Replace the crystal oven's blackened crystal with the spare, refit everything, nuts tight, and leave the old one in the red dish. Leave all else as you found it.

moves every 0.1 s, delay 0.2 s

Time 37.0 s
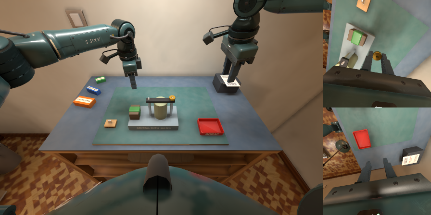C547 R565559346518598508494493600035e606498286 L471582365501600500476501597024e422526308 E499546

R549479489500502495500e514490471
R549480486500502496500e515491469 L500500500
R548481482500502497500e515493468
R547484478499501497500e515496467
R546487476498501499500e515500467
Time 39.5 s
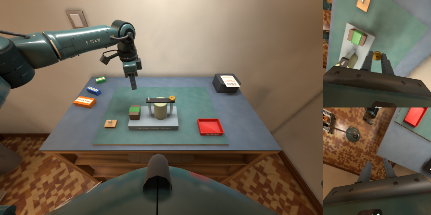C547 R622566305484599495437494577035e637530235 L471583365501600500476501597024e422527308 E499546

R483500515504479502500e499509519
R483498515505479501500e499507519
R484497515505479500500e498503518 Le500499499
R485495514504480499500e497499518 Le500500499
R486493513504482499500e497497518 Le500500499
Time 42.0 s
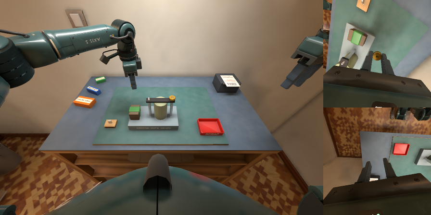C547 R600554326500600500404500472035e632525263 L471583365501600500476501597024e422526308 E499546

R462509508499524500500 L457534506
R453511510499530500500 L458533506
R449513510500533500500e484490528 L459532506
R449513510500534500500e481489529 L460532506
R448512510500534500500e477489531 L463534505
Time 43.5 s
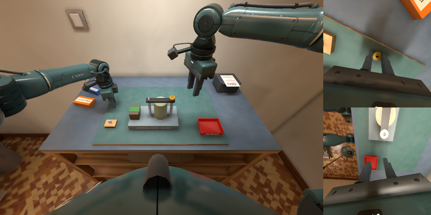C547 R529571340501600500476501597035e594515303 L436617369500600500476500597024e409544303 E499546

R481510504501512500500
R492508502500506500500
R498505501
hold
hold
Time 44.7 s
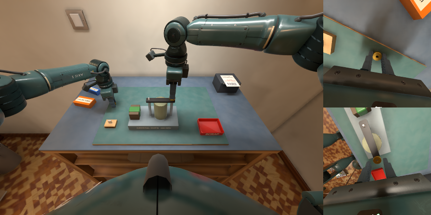C547 R514579344501600500512500599035e580518309 L437618369500600500476500597027e409544303 E499546

R500504500500499500500 L500490500
R500501501500490500500 L500479500
R500500500500470500500e500500500 L500466500500502500500
R500500500500451500500 L500457500500503500503
R500500500500441500500 L500452500500504500500
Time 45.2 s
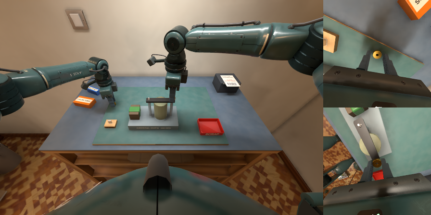C547 R514583344501600499513500599024e580520310 L436613369500600500476500597035e408542302 E499546

R500500500500439501500e502507501 L500450500500505500500
R500500500500439501500 L501450499500505500500
R500501500500440500500e502504500 L501451497500505500500
R500501500500440500500 L502454488500505501500
R500501500500439500500 L505460477500505500500
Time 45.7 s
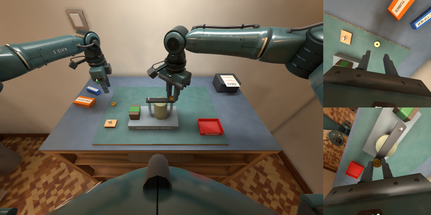C547 R514583344501600500422501563024e581523310 L437588369501600500484500599038e406530301 E499546

R500501500500439500500e502505500 L508472466499505500500
R500501500499440500500 L509483457499505500500
R500501500499440500500e501503500 L510492453499505500500
R501501500500439501500 L510497455500505500500
R501501500500439501500 L508503465
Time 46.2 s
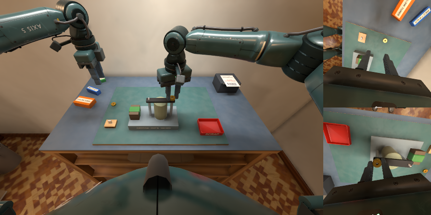C547 R514583344501600500410501457024e581526311 L440569355500600500494500600038e397522294 E499546

R501501500499440500500e501504500 L505507477499502499500
R501501500499440500500 L503506488
R501501500500439500500 Le499497498
R501501500500439500500
R501501500500440500500e500501500
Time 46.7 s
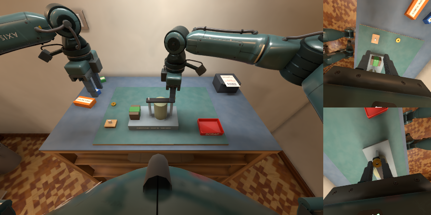C547 R514583344500600500499500400024e581528311 L443570339501600501499499600038e390522287 E499546

R501501500500440500500
R501501500500439500500
R501501500500439500500e501504500
R501501500500439500500
R501501500500440500500e500500500
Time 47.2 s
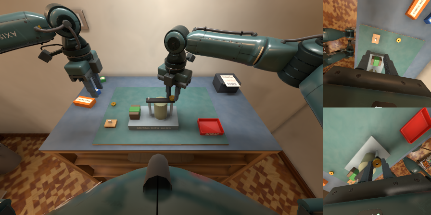C547 R514583344500600499590499456024e581529311 L444570339501600500499500600038e390521287 E499546

R501501500500440500500
R501501500500439501500
R501501500500443501500
R501501500500464500500
Re500499500
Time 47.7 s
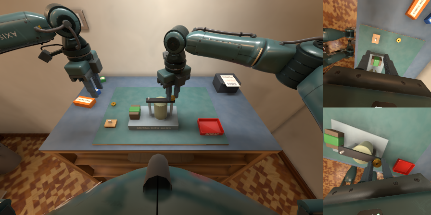C547 R514583344501600500578500562024e581531311 L443570339501600500499500600038e390521287 E499546

hold
hold
R500501500500503500510
R500501500500510500509
R500501500500530500500
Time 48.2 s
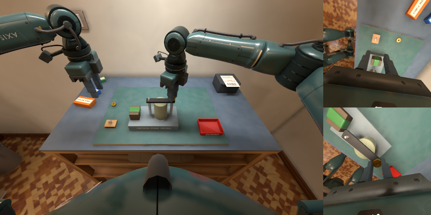C547 R514583344500600500555500584024e582531311 L443571339501600500499500600038e390521287 E499546

R500500500500549500500e499496500
R500500500500559500500
R500499500500560500500
R500499500500560499500e499496500
R500500500500561499500
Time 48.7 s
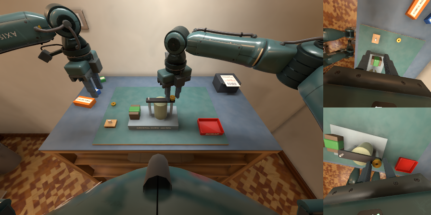C547 R514583344500600500594500534033e582530311 L443570339501600500499500600038e390521287 E499546

R499500500500561500500e499496500
R500501500500560500500
R500500500500560500500
R500500500500561500500e499496500
R500500500500561500500
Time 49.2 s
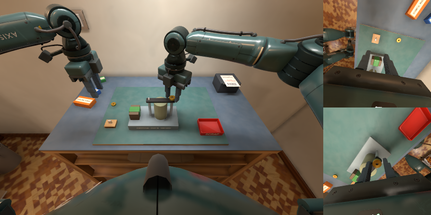C547 R514583343501600500572499430033e581529311 L443570339501600500499500600038e390521287 E499546

R500500500500560500500e499496500
R500500500500560500500
R500499500500561500500e498494500
R500500500500561500500
R500500500500560500500
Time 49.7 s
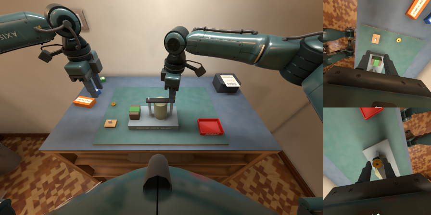C547 R514583344500600500468500405033e581527311 L443570339501600500499500600038e390521287 E499546

R500500500500560500500e498494500
R500500500500560500500
R500500500500561500500
R500500500500561500500e500495499
R500500500500561500500
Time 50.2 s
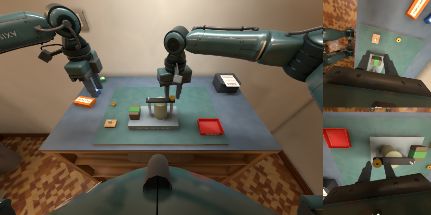C547 R514583344501600500401501487033e581525311 L443570339501600500499500600038e390521287 E499546

R500500500500560500500
R500500500500560500500e499494499
R500500500500561500500
R500499500500561500500
R500500500500556500467e498492499
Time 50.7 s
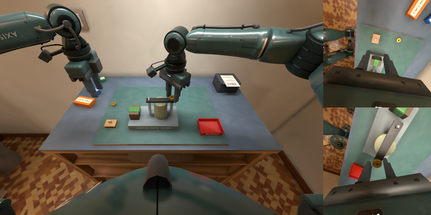C547 R514583343501600500446501584033e581522310 L443570339501600500499500600038e390521287 E499546

R500500500500532500500
R499500500500503500500
R500500500500473500500
R500500500500451500500
R500500500500441500500
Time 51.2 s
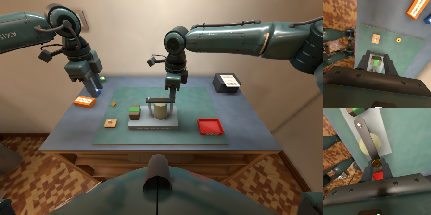C547 R514583344501600500513500599024e580520310 L443570339501600500499500600038e390521287 E499546

R500500500500439500500e502504500
R500500500500440500500
R500500500500440500500
R500500500499439501500e500505501
R500500500499439500500
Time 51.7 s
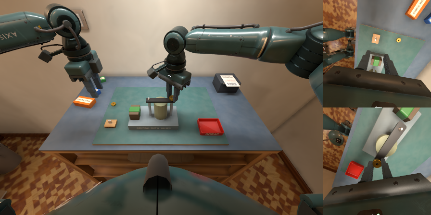C547 R514583344501600500422501563023e581523310 L443570339501600500499500600038e390521287 E499546

R500500500500440500500
R500500500500440500500e502505500
R500500500500439500500
R500500500500439501500e501502500
R500500500500439501500
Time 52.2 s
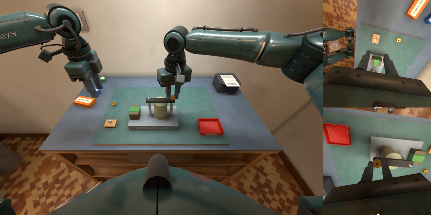C547 R514583343501600500410501457023e581526311 L443570339501600500499500600038e390521287 E499546

R500500500500439500500
R500500500500440500500e499503501
R500500500499440500500
R500500500499439500500
R500500500500439500500e501504500
